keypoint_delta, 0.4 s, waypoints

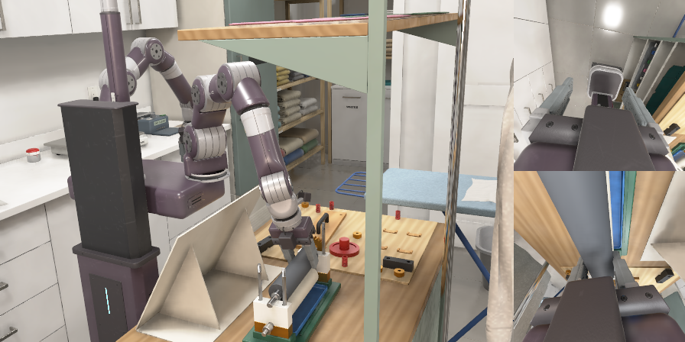R 87 575 1145, 27 94 23, -89 15 42, 47. L -263 515 1925, 0 100 0, 88 0 -48, 94. Base. Camera 693, -1 28 96, 100 5 0

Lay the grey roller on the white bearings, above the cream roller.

R500505501490503502508500493 L500500500 B500500500
